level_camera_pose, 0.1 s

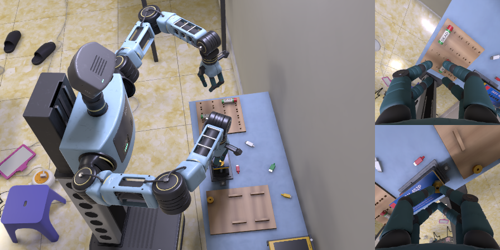R -13 1303 823, -7 100 4, -52 -1 -85, 6, tips 18 -11 131, 19 11 131, -19 5 129, -19 -5 129. L -18 1260 1146, 0 100 -1, 62 -1 -79, 17, tips 19 17 131, 19 -17 131, -19 -17 130, -19 17 131. Base. Camera 1411, -7 80 60, 100 9 0
R497826456493600504448499415006t500500500i500500500m500500500r500500500 L496815537500600499562499421017t500500500i500500500m500500500r500500500 B500500500

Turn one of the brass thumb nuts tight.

R499826458497600508405500469000t500513494i500480490m500486493r500514493 Li500499500r500499500
